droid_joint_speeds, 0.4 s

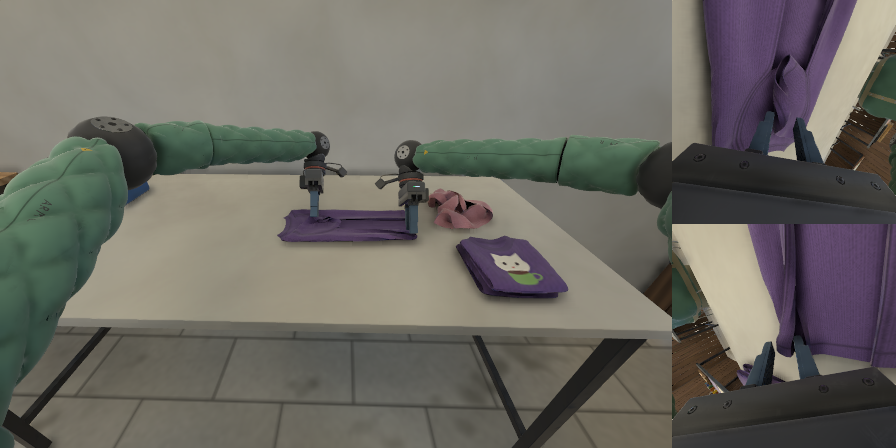R joints 102 39 -110 86 -52 105 -42, 766 -237 34, -62 3 -79, 78 -4 -62, 28. L joints 102 14 -113 63 135 -106 -48, 853 31 40, -61 3 -79, -79 4 62, 28. Torso joints 462. Base. Camera 154 -6 443, 85 -3 -53, -4 -100 0

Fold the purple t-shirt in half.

[0.01, -0.09, -0.03, -0.20, 0.01, 0.04, -0.08, 0.75, -0.02, -0.11, -0.01, -0.28, -0.01, -0.12, -0.13, 0.74, -0.001, 0.000, 0.000, 0.000]
